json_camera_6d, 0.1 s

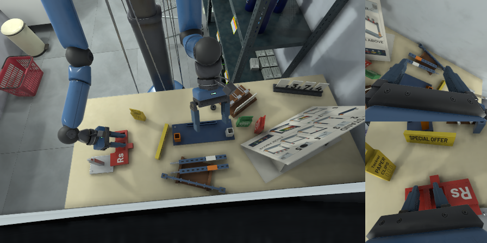R -286 91 866, 71 18 68, 16 91 -39, 36. L 94 5 601, 12 90 43, -93 24 -26, 94. Base. Camera 848, -6 -38 -92
{"right": {"position": [-0.286, 0.091, 0.866], "rotation": [0.690, -0.384, -0.613, 0.155, 0.906, -0.393], "gripper": 0.036}, "left": {"position": [0.094, 0.005, 0.601], "rotation": [0.336, 0.369, -0.867, -0.934, 0.245, -0.259], "gripper": 0.094}, "base": [0.000, 0.000, 0.000]}

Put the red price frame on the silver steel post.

{"right": {"position": [-0.286, 0.093, 0.869], "rotation": [0.692, -0.384, -0.612, 0.154, 0.906, -0.395], "gripper": 0.036}, "left": {"position": [0.095, 0.005, 0.601], "rotation": [0.336, 0.368, -0.867, -0.934, 0.245, -0.259], "gripper": 0.094}, "base": [0.000, 0.000, 0.000]}
